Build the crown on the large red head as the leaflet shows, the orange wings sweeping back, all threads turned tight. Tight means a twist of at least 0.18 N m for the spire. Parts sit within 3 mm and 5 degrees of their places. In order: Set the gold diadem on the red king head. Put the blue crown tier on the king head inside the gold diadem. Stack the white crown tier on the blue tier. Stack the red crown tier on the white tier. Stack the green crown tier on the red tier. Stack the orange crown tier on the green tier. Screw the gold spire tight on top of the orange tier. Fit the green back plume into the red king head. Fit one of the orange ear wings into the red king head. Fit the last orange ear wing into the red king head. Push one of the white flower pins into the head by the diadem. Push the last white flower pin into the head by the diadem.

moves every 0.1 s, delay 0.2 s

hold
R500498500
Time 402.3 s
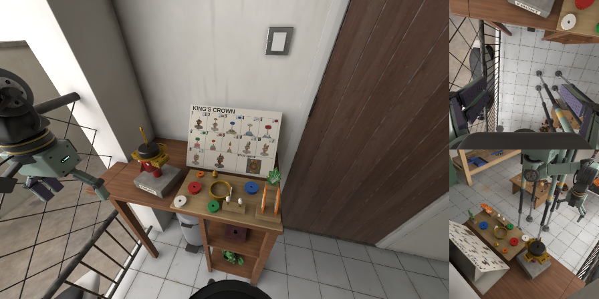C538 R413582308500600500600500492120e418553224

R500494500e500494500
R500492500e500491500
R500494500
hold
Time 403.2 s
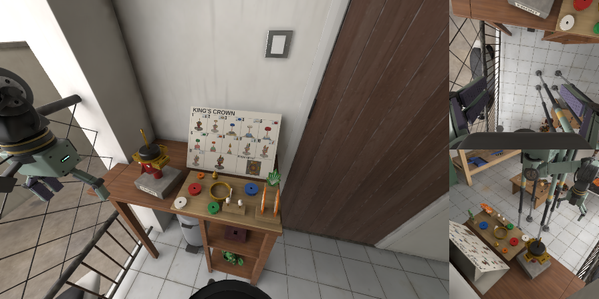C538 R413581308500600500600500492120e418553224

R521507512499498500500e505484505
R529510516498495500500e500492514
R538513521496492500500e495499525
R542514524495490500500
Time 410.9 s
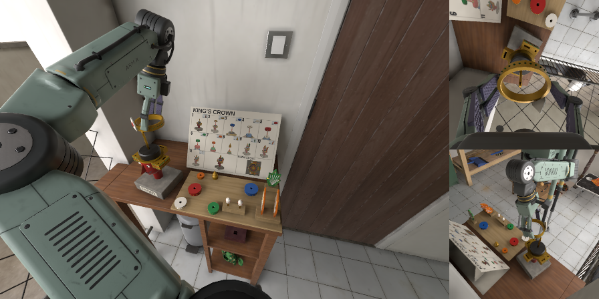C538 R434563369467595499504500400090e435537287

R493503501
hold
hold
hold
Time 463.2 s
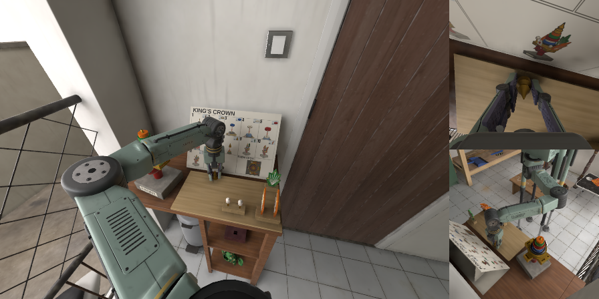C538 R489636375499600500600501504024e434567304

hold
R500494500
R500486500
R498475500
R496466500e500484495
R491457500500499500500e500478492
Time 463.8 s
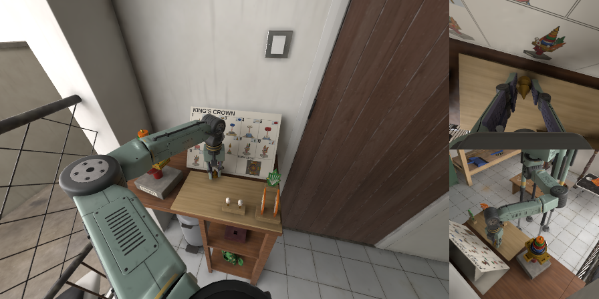C538 R489630375499600500600501504024e434565303

R486452500500497500500e499476489
R482451499500496500500e499478489
R479450499500496500500e499478488
R477451499500496500500e501479490
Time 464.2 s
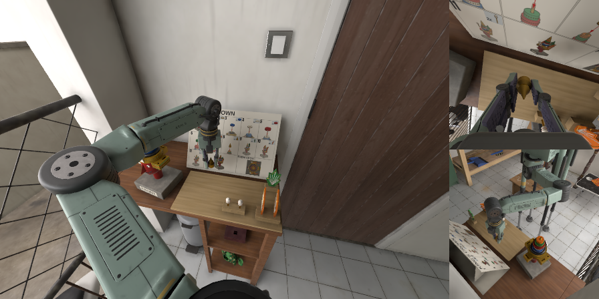C538 R483611375499600501600501508024e433556299

R476452500499495500500e502480490
R475454500499496500500e503481491
R474454499500496500500e504481491
R471454499500495500500e505481492
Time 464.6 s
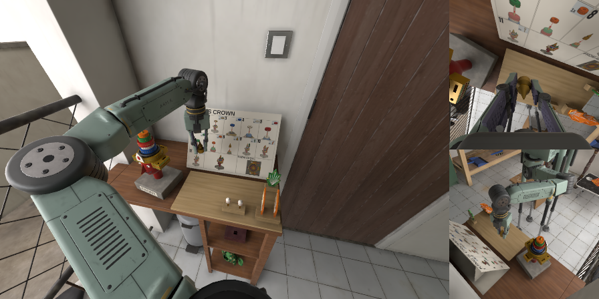C538 R473591375500600500599500514024e434548295

R471456499500495500500e506483494
R467458499500496501500e506484495
R464461498500496501500e506486495
R460469496500496500500e503489495
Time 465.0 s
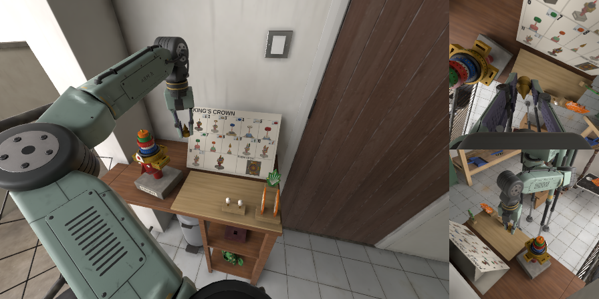C538 R461572374500600500598500520024e436540292

R457479495500496500500e500493494
R455490494500496501500e496498493
R454498494500497501500e494502493
R459504494e492506493
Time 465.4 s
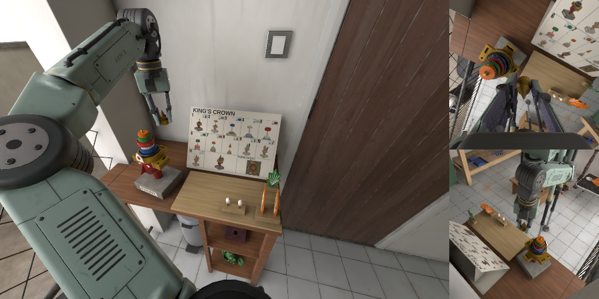C538 R443562372500600500597500526024e436537290

R467507495e493505495
R478507496
R486504497
R493502499
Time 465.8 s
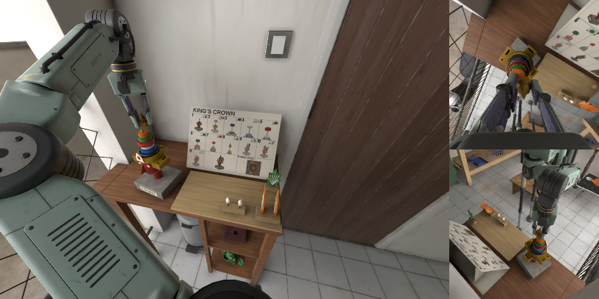C538 R429564370500600500596500527024e433539287

hold
hold
hold
R501504500
R501507500500499500500
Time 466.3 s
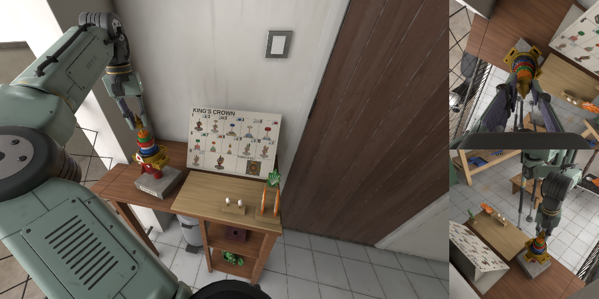C538 R427565370500600500596500527024e433540287

R500508500
R500508500
R500508500
R500506500500502500500
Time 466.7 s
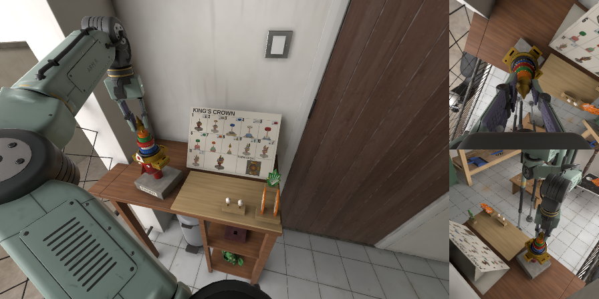C538 R427567370500600500596500528024e432541286

R500503500500511500500
R501501500500524500500e499502501
R501501500500539500500
R501501500500549500500e498505502
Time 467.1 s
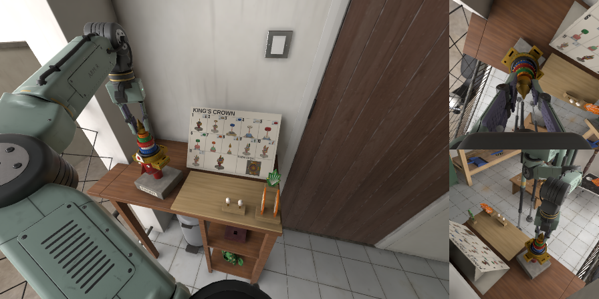C538 R427569370500600500598500518024e431542286

R501501500500554500500
R501501500500556500500e498505502
R501501500500556500500
R501501500500556500500e499505502
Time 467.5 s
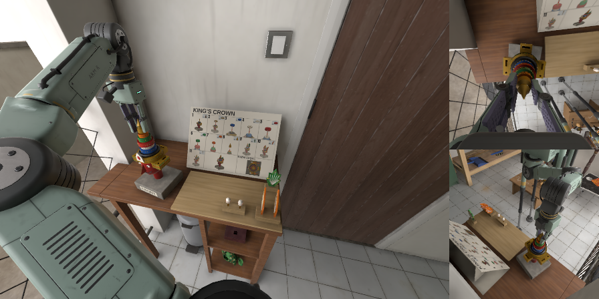C538 R427569370500600500587500450024e430545287

R501501500500556500500
R501501500500556500500
R501501500500556500500e498505502
R501501500500557500500
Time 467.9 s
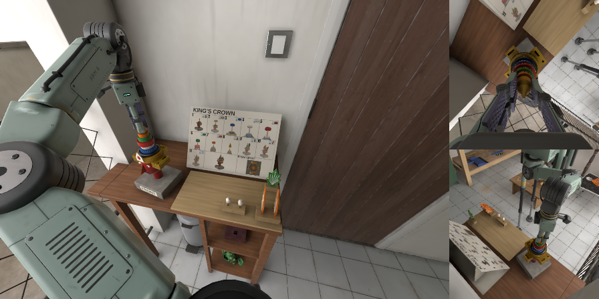C538 R427569370500600500525500403024e430547288

R501501500500557500500e499502501
R501501500500557500500e499502500
R501501500500555500500e500500500
R501501500500554500500e500500500
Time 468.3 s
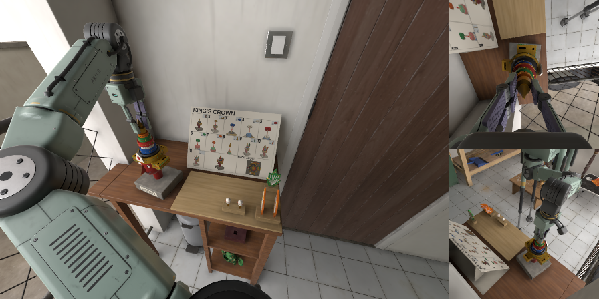C538 R427569370500600500447500415024e429548289

R501501500500543500500
R501501500500530500511e499501500
R501501500500516500500
hold
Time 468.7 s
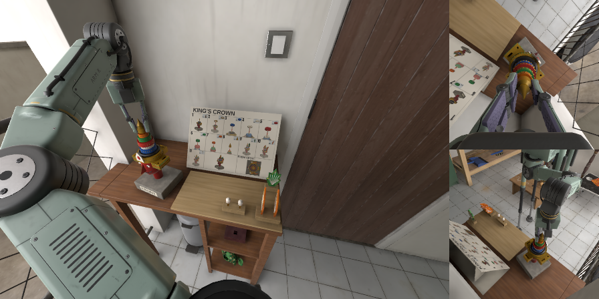C538 R427569370500600501405500468024e429549289

hold
hold
hold
hold
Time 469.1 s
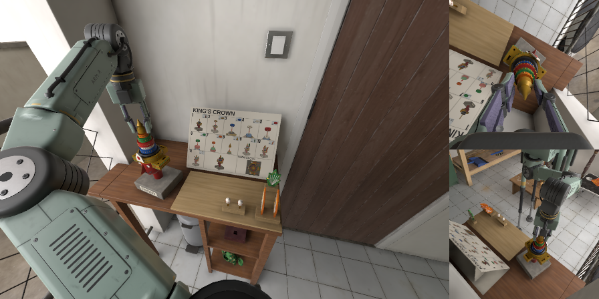C538 R427570370500600501403500477036e429549289

hold
R500500500500488500500
R500500499500475500500e500497498
R500500499500461500500
R500500500500451500500e502494497
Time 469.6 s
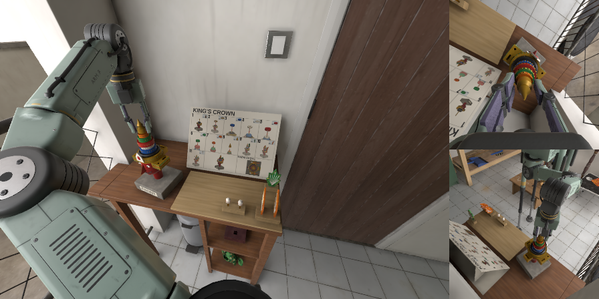C538 R427570370500600501408500460036e429548288

R500500500500444499500
R500500500500443500500e502493497
R500500500500444500500
R501499500500444500500e502493497
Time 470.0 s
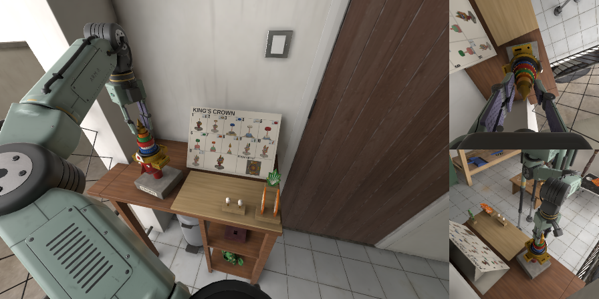C538 R427570370500600500460500408036e430546287

R500500500500444500500
R500500500500444500500e502493497
R500500500500443500500
R501499500500444500500e503492497
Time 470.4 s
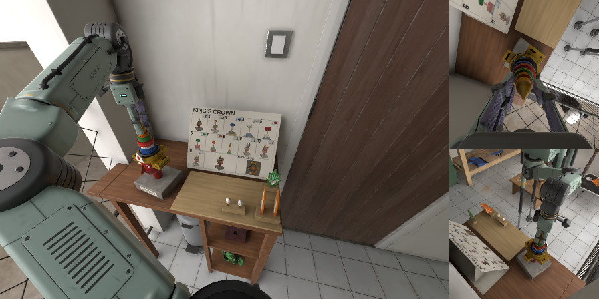C538 R427570370499600500539500408036e430544286

R500500500500444500500
R500500500500444500500e503492497
R500500500500443500500
R501500500500444500500e504492497
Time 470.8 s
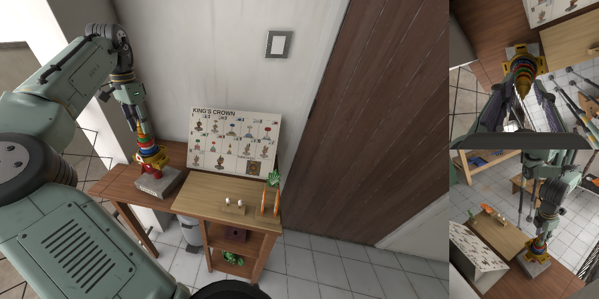C538 R427570370499600500594501465036e431541286

R500500501501443500500
R500500501501444500500e504492497
R500500500500444499500e501499500
R499500500500443500500
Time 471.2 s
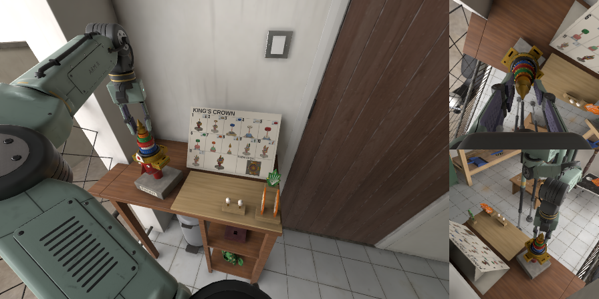C538 R427570370499600500590500544036e433537285

R499500500500443500500
R500500500500444500500e499501500
R500500500500443500500
R500500500500443500500
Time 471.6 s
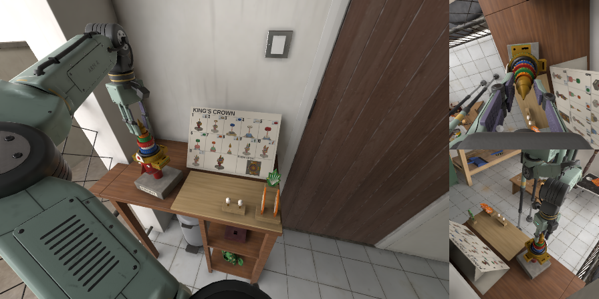C538 R427570370500600500530500596036e433538285

R500500500500444500500e500501500
R500499500500444500500
R500500500500444500500
R500500500500446500500e498502499
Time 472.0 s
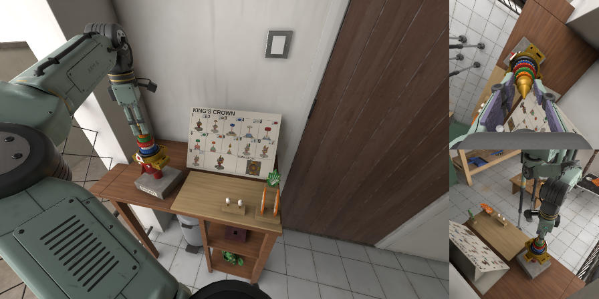C538 R427569370500600500450500587036e433538285

R500500500500460500500
R499501500500474500478
R500500500500487500500
hold
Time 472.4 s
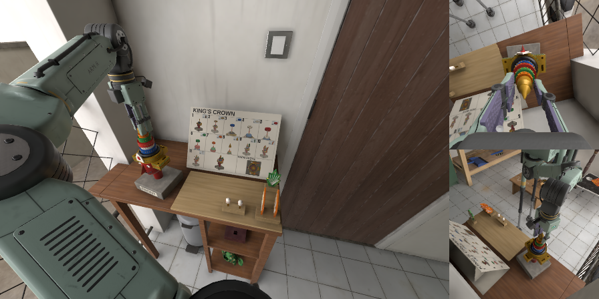C538 R427570370500600500410500544034e433538285

R500500500
hold
hold
R501500499500502500500
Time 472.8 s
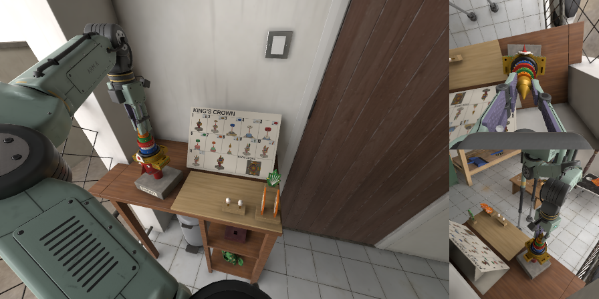C538 R427570370500600500408500540025e433538285

R501500499500511500500
R501500499500524500500
R501500500499540500500
R501500500499551500500e499506504
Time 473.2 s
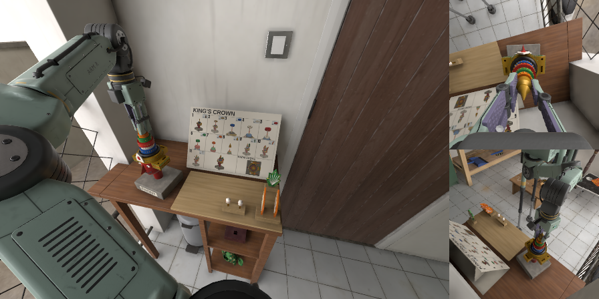C538 R427570370500600500416500554025e432539285

R501500500500556499500
R501500500500558499500
R501500500499557500500e498507503
R501500500499558500500
